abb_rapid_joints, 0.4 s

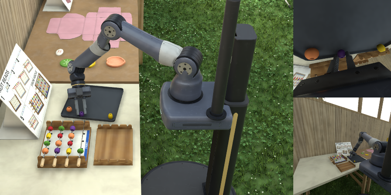R joints 21 78 59 39 75 37, 554 -43 27, -13 69 -71, -98 -19 0, 24. Torso joints 590. Base. Camera 316 1633 1376, -4 -80 -60, -100 3 2
MoveAbsJ [20.8,77.8,58.9,38.6,74.6,37.1], vmax, fine, tool0;
g_MoveTo 23.6;
Set_torso [590.2];
Set_base [0.0,0.0,0.0];

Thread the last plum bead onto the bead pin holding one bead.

MoveAbsJ [20.8,76.0,60.0,38.3,75.2,32.4], vmax, fine, tool0;
g_MoveTo 0.0;
Set_base [0.1,-0.1,0.0];
